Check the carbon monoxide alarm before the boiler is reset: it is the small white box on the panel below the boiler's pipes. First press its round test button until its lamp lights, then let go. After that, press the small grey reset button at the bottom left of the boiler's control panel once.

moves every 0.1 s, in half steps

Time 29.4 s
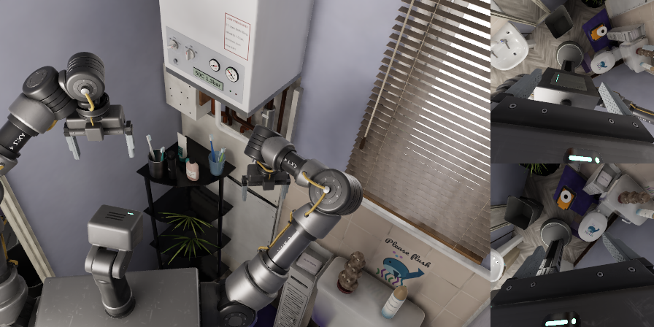C547 R531766462500600500599500511110e564691408 L432688425500600500599500511110e380669383

R500500500500500500460
R504504501504500501460
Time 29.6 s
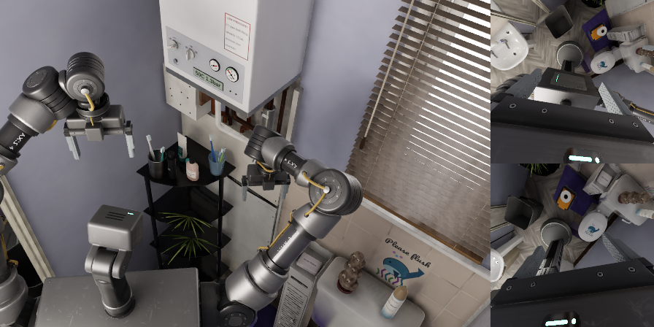C547 R531766462500600500599500511110e564691408 L432688425500600500599500511110e380669383

R511510503511498503460
R520518508518498504500
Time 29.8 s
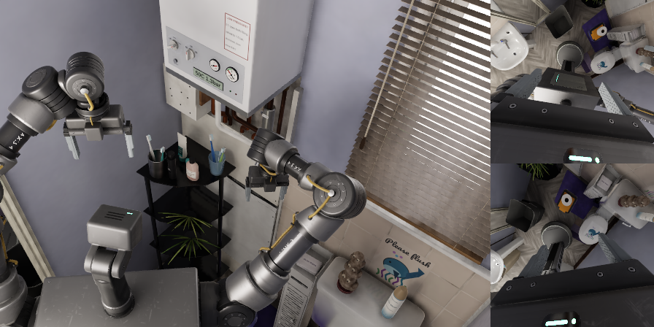C547 R532768462499600505599500512087e566693406 L431688425500600500599500511110e380669383

R527524512524498504460
R533532518530498507460
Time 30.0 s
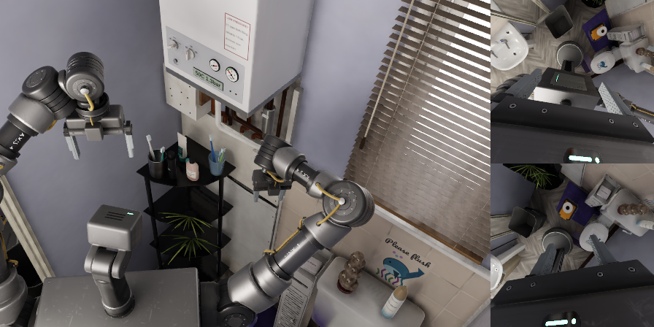C547 R535770464497599515599501513059e572696404 L431688425500600500599500511110e380669383

R533540524534498508460
R533546529537500508460
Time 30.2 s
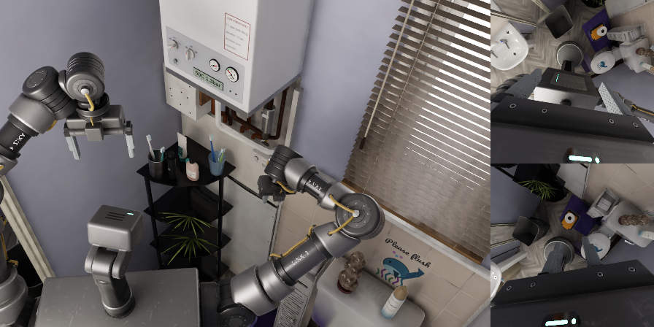C547 R538775466494596527599502514030e579703400 L432688425500600500599500511110e380669383

R530546532537502508463
R530546535535502507500
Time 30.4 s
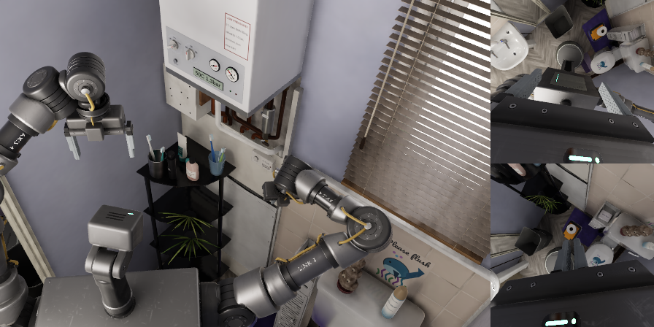C547 R542780470492592539599503513001e587712397 L432688425500600500599500511110e380669383

R527546538537500508500
R523548539537500508500
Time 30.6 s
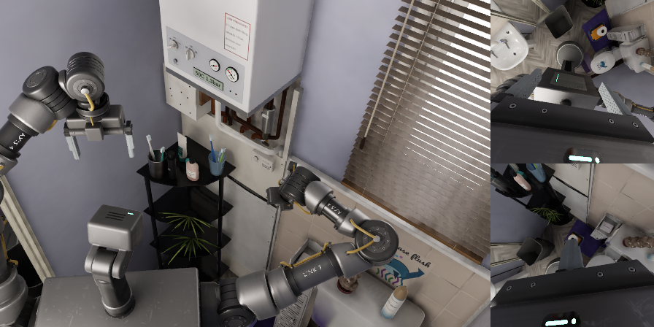C547 R544785474489585551599505514000e593723395 L431688425500600500599500511110e380669383

R520548539537500508500
R517546542535500507500
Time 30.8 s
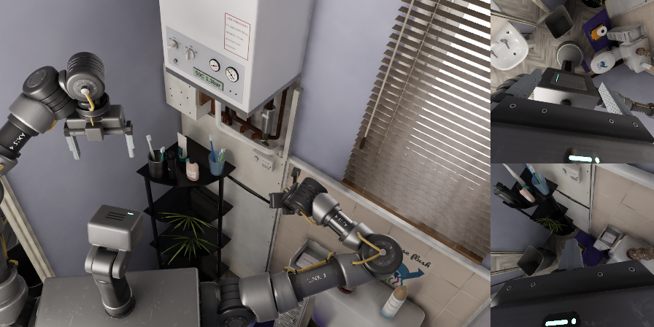C547 R547790478486577562599506515000e598735393 L432688425500600500599500511110e380669383

R513546544537500505500
R509546545537500505500
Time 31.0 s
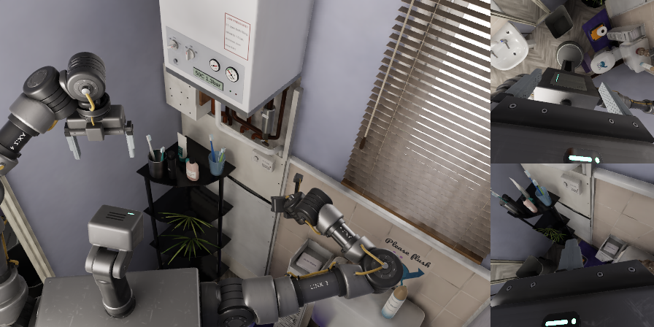C547 R548795483485569571599506516000e601749392 L432688425500600500599500511110e380669383

R503546548537500505500
R501544548535502504500
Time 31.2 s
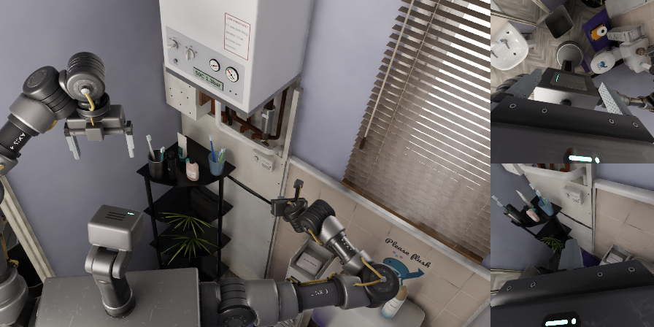C547 R548799488484558580598505516000e602763389 L432688425500600500599500511110e380669383

R499542547535504501500
R496536547533506501500e484606485
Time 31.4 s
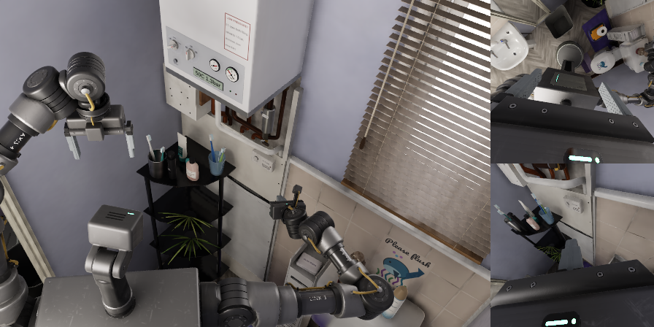C547 R548804493485548586599504515000e601775387 L432688425500600500599500511110e380669383

R492532548528508502500e474610495
R489532551524510501500e460624506
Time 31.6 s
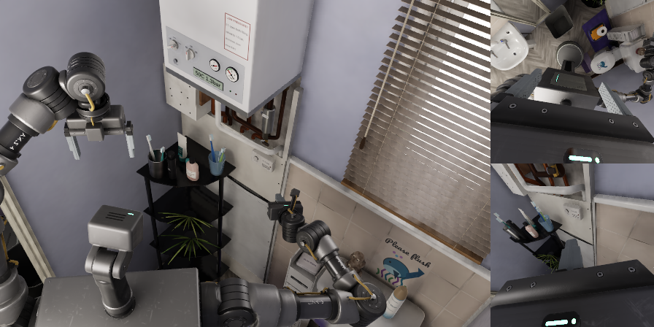C547 R547807498487540591599504512000e599786386 L432688425500600500599500511110e380669384

R486530551523510500500e445634511
R484528554520512500500e435628518
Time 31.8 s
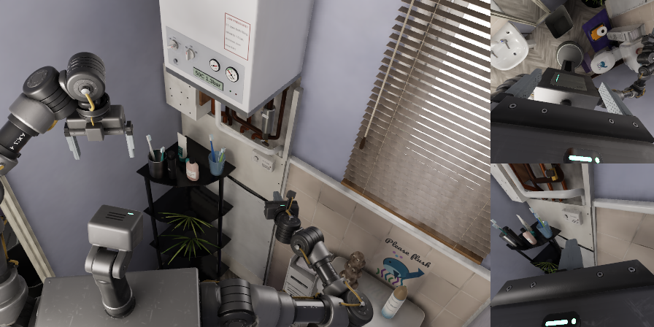C547 R546811503491533594600503509000e594800388 L432688425500600500599500511110e380669383

R481530554517512500500
R478528557516512501500
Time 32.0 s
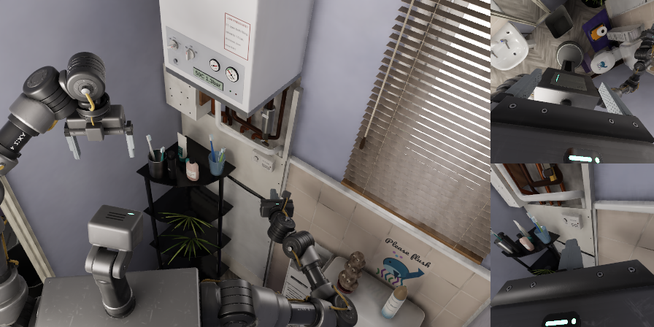C547 R544814509495528596600503504000e586812390 L432688425500600500599500511110e380669384

R475526560514514500500
R471526564513514498500
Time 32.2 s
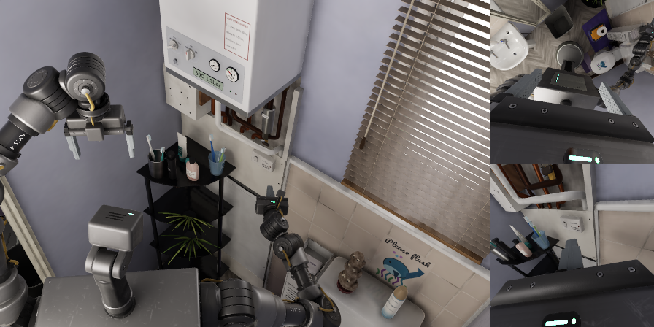C547 R541817516500523597600503499000e577823394 L432688425500600500599500511110e380669384

R467530571510516498500
R463532578510518498500
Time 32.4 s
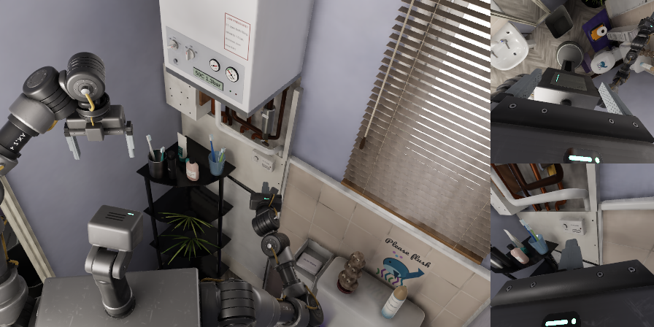C547 R537820523506520598600503494000e566831400 L432688425500600500599500511110e380669384

R460532584508520497500
R461532588508522494500
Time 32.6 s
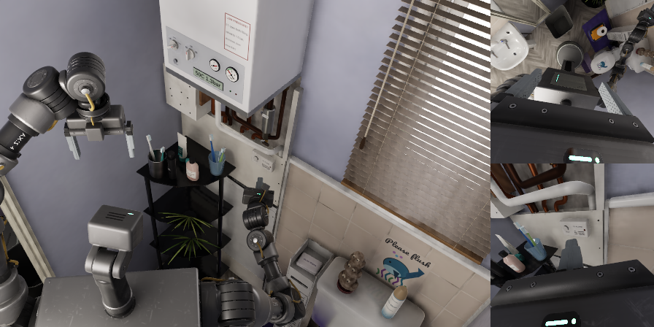C547 R533824532513518598599502487000e554836407 L432688425500600500599500511110e380669383

R463532590507526493500e388508586
R464534588507528490500
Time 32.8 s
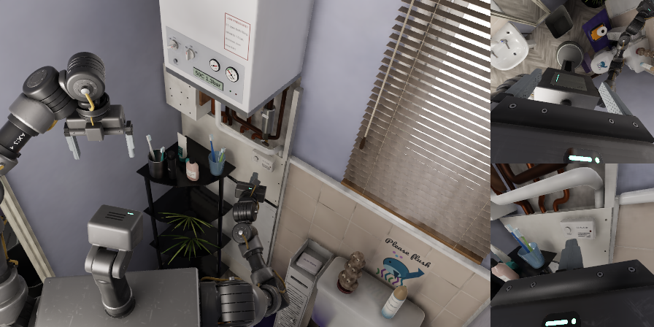C547 R529827542522515596597500478000e542838416 L432688425500600500599500511110e380669383

R470530582508528489500
R477526567508526489500
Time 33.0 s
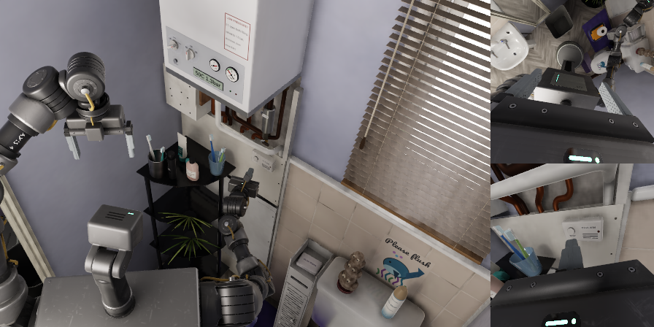C547 R525831550531512594595497469000e530836425 L431688425500600500599500511110e380669383

R482520550507520490500
R488516536506516491500
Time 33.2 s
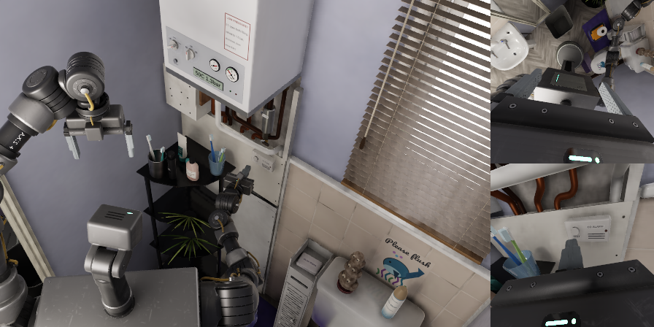C547 R523833555538508592593494462000e521833431 L431688425500600500599500511110e380669383

R493512524504510496500
R495510514503506497500
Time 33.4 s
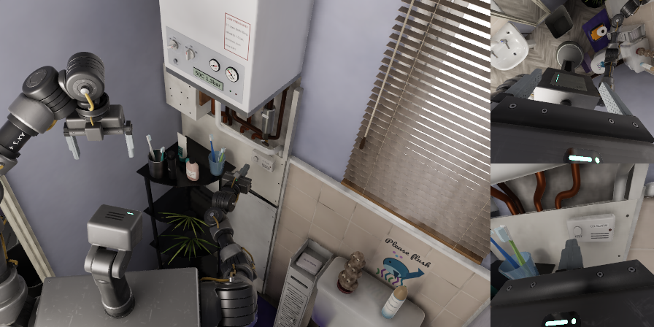C547 R522834557541507591591494459000e515831435 L431688425500600500599500511110e380669383

R499508507
R499502504
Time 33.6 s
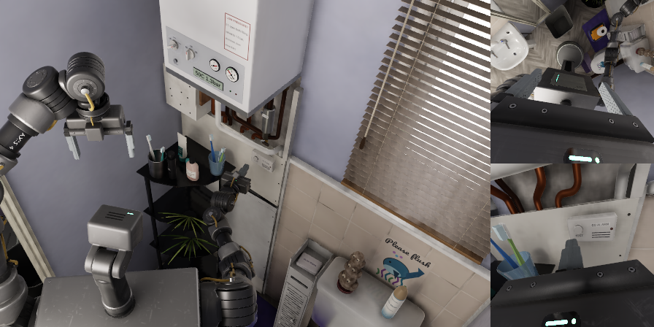C547 R522835558542506591591493459000e514830436 L432688425500600500599500511110e380669383

hold
hold
R503500500
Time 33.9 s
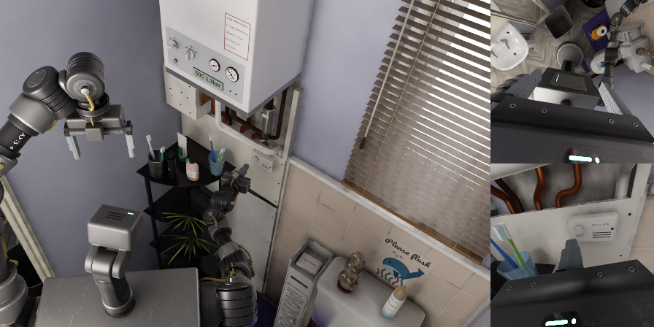C547 R522835558542506591591493459000e513830436 L432688425500600500599500511110e380669383

R507502507
R513502518
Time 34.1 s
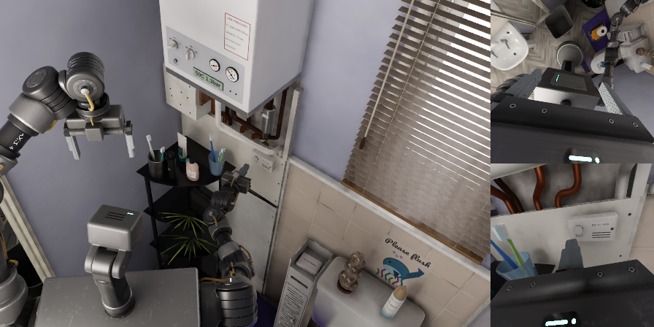C547 R523835559542506591591493459000e513829437 L431688425500600500599500511110e380669383

R517502528
R520502531
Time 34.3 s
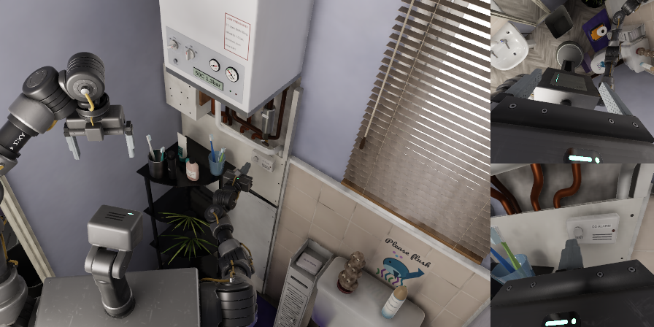C547 R524835561542506591591493459000e513827439 L432688425500600500599500511110e380669383

R520502528
R519500527
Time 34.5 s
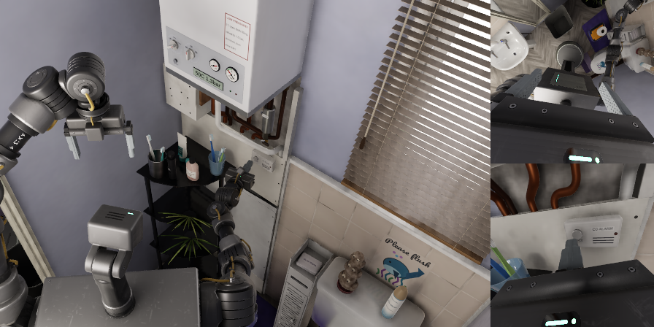C547 R527836565542506591591493459000e512825441 L432688425500600500599500511110e380669383

R517500522
R514498517
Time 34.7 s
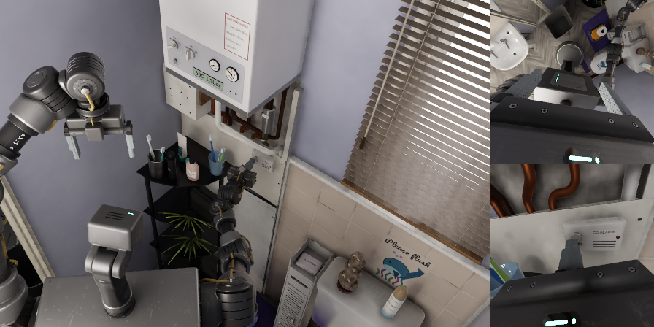C547 R529836567542506591591493459000e512822444 L432688425500600500599500511110e380669383

R510498513
R507500510
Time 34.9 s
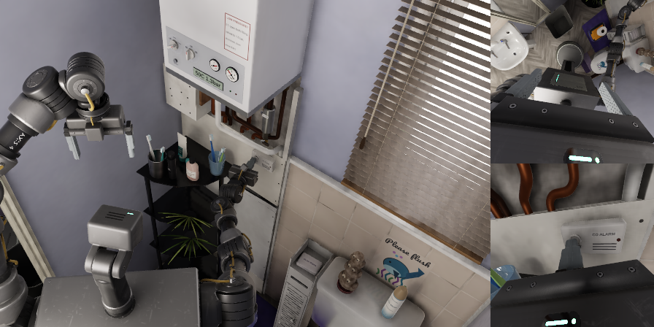C547 R530835568542506591591493459000e512820445 L432688425500600500599500511110e380669383

R507500510
R507500510
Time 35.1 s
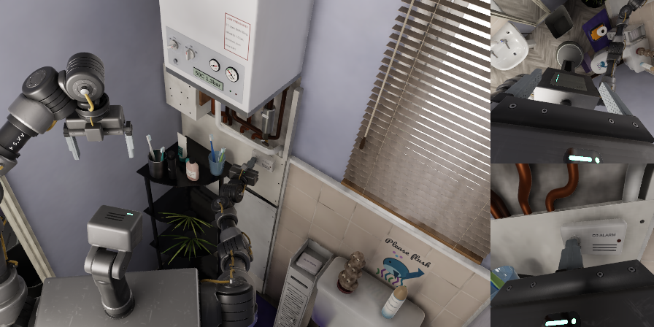C547 R530836569542506591591493459000e511820446 L431687424500600500599500511110e380669383

hold
hold
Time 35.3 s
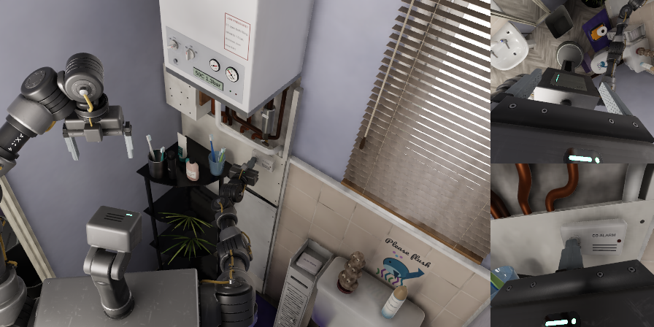C547 R530836569542506591591493459000e511819446 L431687424500600500599500511110e380669383

hold
hold
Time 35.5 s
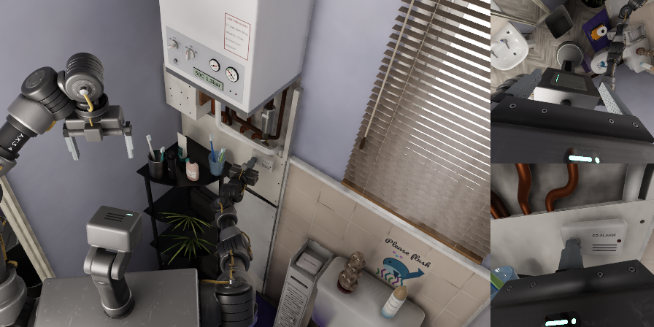C547 R530836569542506591591493459000e511819446 L431687424500600500599500511110e380669383

hold
hold
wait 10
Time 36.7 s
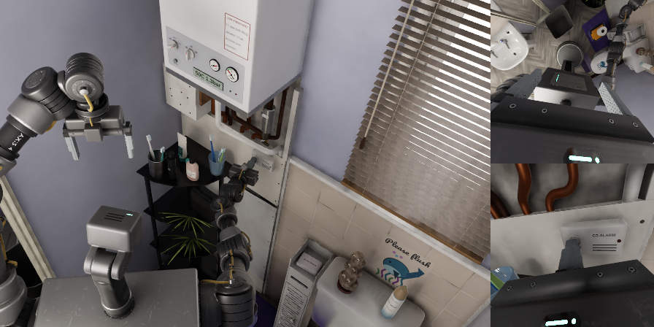C547 R530836569542506591591493459000e511819446 L431687424500600500599500511110e380669383

hold
hold
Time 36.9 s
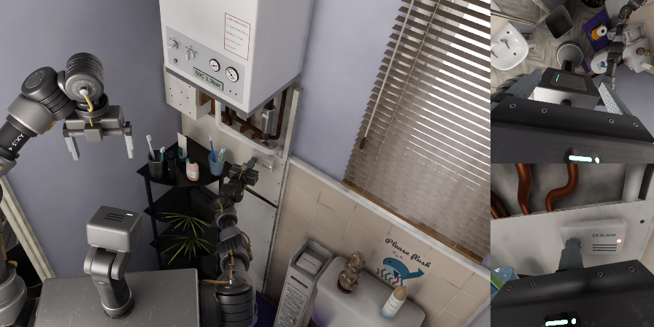C547 R530836569542506591591493459000e511819446 L431687424500600500599500511110e380669383

hold
R496500493 L507502518499498493460
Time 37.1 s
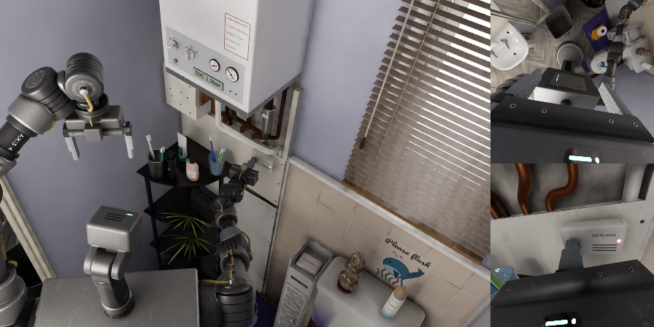C547 R530836569542506591591493459000e511819446 L431687424500600500599500511110e380669383

R481500476 L512504534498494487460
R466500458 L515508551497490480460
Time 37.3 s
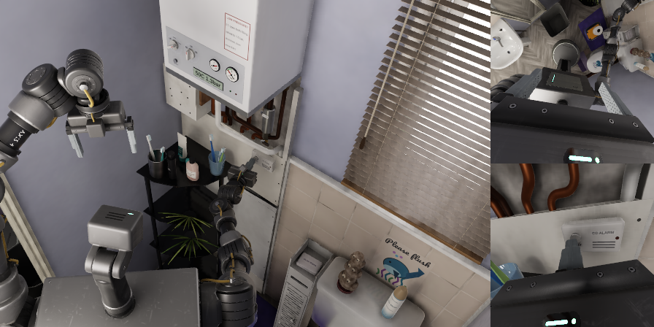C547 R528836566542506591591493459000e512822444 L433688429506600499599494514103e379669386

R453500443500500500540 L516508561498490473500
R448498433500500500540 L518510571500488469460
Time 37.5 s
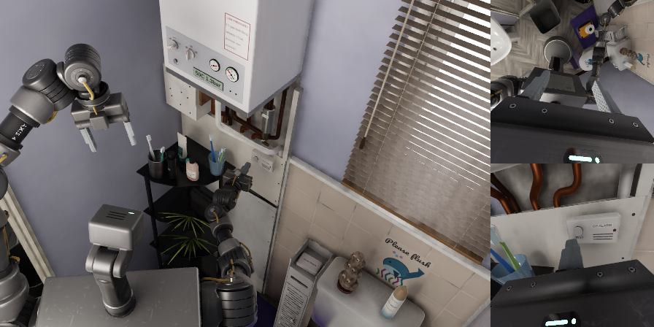C547 R523836559542506591591493459000e512828438 L435689436516599499597484518074e378671390

R448498436500500500540 L516510578501486465460
R457500447500500500540e497530466 L521512585502484463460
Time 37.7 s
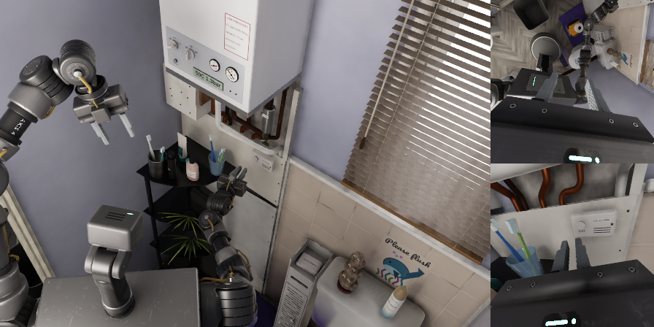C547 R517835553542507591591493459021e512832433 L437690444529596500593472523045e376673395

R468500458501502499540e498520476 L521512590504484465460
R481502473501502499540e496512484 L522512594505484466462
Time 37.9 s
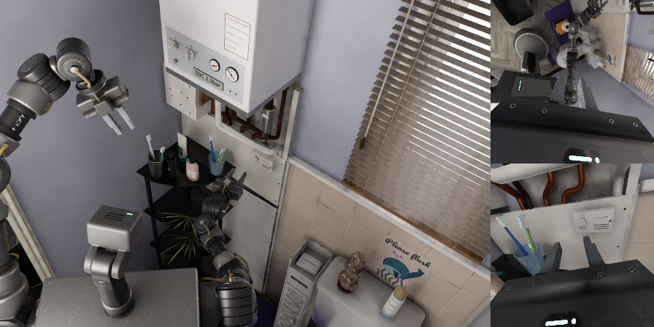C547 R514835549542506591591493459049e512835431 L439692454541591503587460528016e375675399

R487502485500500500540 L522512594505484466500
R494498492500500500540 L519512595507484465500
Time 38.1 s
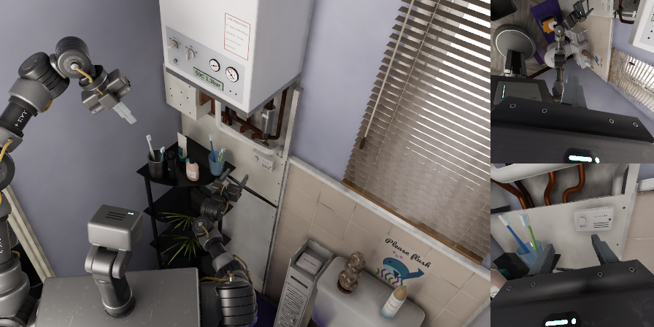C547 R513836548542506591591493459078e511836429 L442693464551586507580449532000e374677403

R497500497500500500539 L518512596509484465500
L515512596511482466500
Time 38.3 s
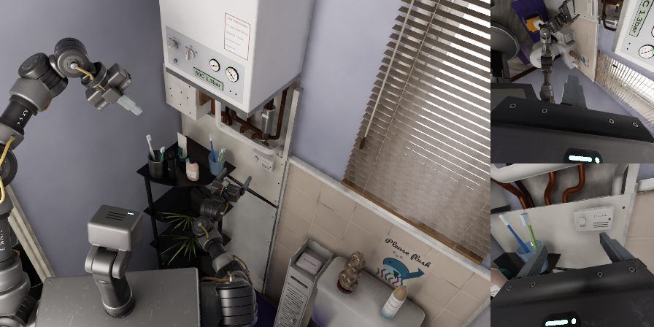C547 R513836547542506591591493459107e511836429 L443694474561578513571439535000e373680407

L517514597510482467500
L517514597510482467500e489520528
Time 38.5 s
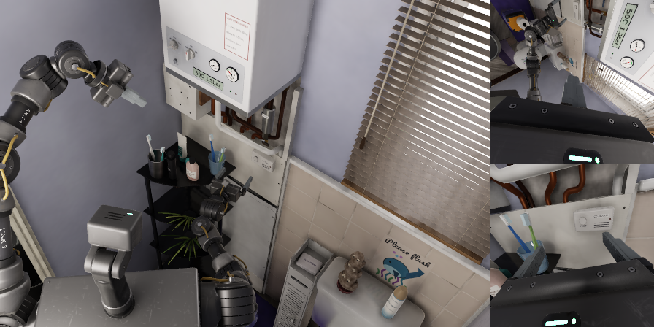C547 R513835547542506591591493459110e511836429 L445696484569570519561430537000e373682411

L517514597512482467500e482522527
L514514597514480469500e481524529
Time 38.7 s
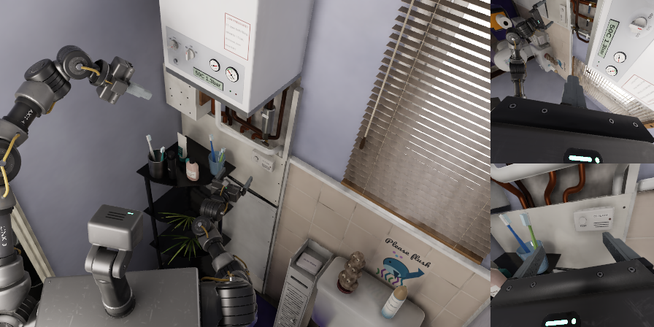C547 R513836548542506591591493459110e511836429 L447697495575560527549422538000e371685414

L512514596515480470500e483530534
L510516593515478470500e483534537
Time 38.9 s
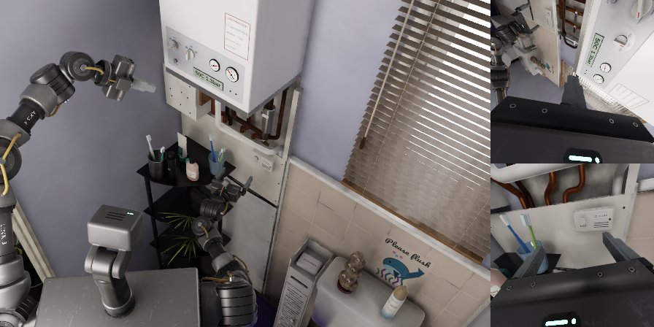C547 R513835547542506591591493459110e511836429 L448699505579551535538415537000e370688418

L510518593515478470500e485540541
L510518593515476473500e491542541
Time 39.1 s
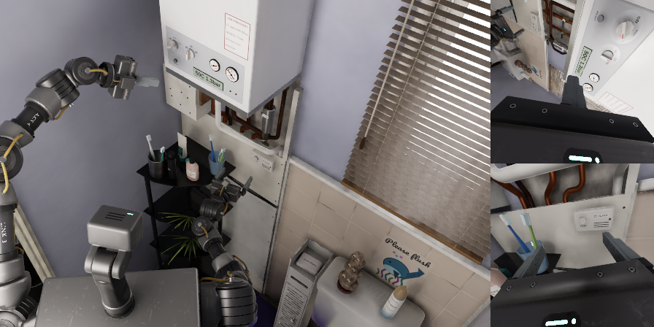C547 R513835547542506591591493459110e511836429 L449701515580540544526410535000e368692422

L508516589517474474500e496542541
R501500499 L507518588517474474500e505542538
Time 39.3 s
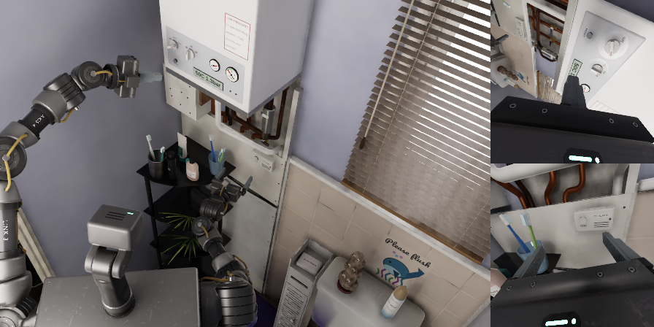C547 R513836548542506591591493459110e511836429 L449703524579530553514406532000e368697427

L505518581515474476500e512540537
L504516571514476480500
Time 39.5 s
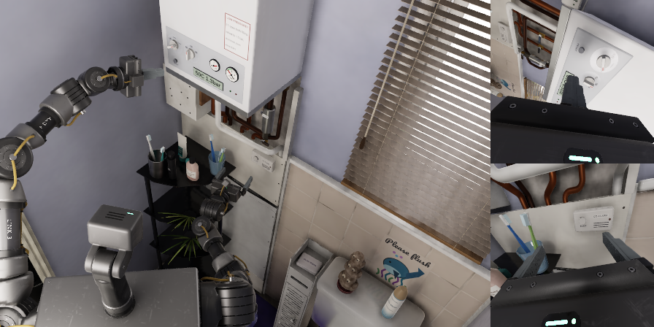C547 R513836547542506591591493459110e511836429 L450705533576521562504404528000e369701431

L504514559513478484500
L502510544510482487500
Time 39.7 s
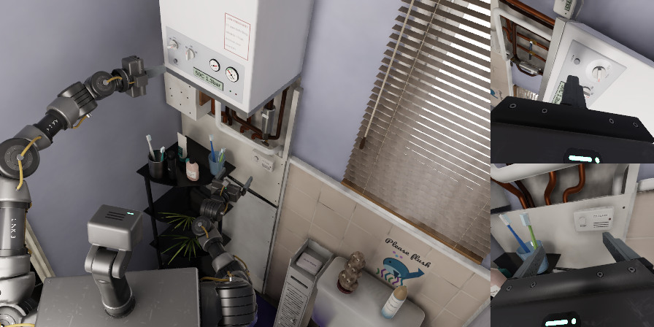C547 R513836548542506591591493459110e511836429 L450706539572514568497403524000e371705434

L502508530508486491500
L500504517506492494500
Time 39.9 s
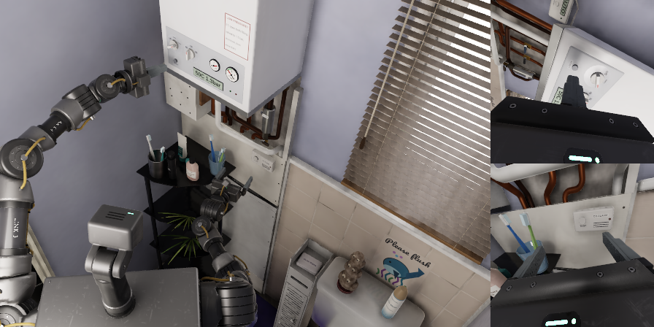C547 R513836547542506591591493459110e511836429 L450707542570511571493403521000e372707435

L500502508503496497500
L500500503501498499500
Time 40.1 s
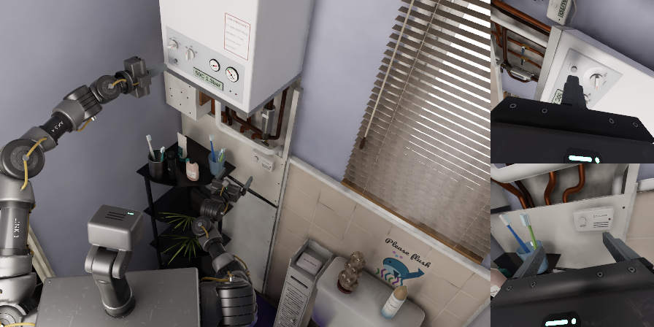C547 R513836547542506591591493459110e511836429 L450707542569509572492402520000e373707436

hold
hold
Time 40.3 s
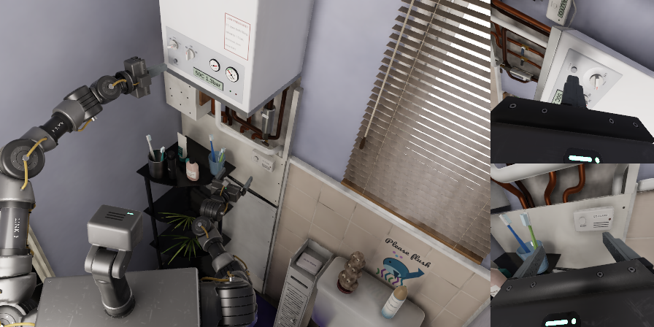C547 R513836547542506591591493459110e511836429 L450707542569509572492402520000e373707436

L507500510
L516502521
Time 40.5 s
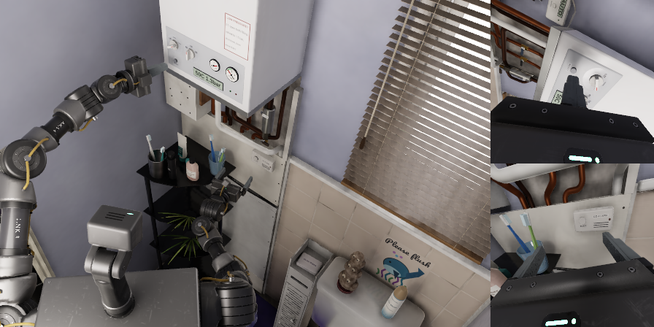C547 R513835547542506591591493459110e511836429 L451707544569509572492402520000e374708436

L523504528
L523502531
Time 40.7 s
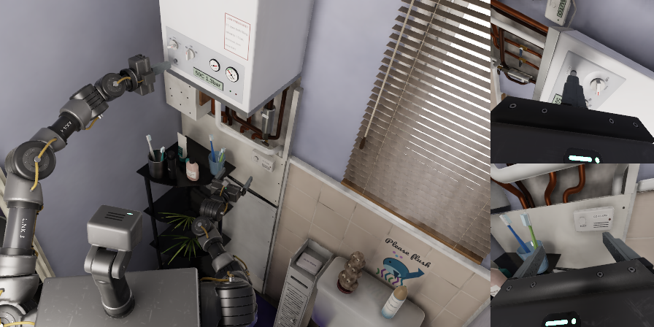C547 R513835547542506591591493459110e511836429 L453708547569509572492402520000e378711438

L522500527
L517498520
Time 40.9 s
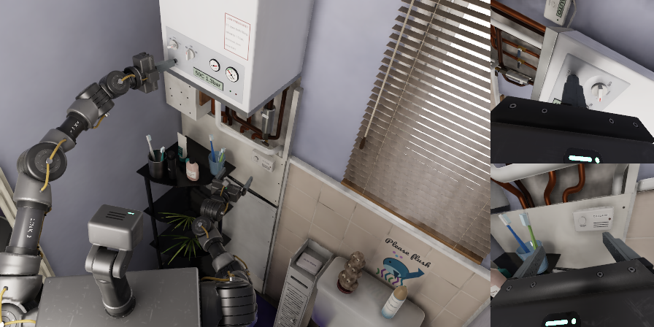C547 R513836548542506591591493458110e511836429 L456708550569510572492402521000e383715440

L511498514
L509500511
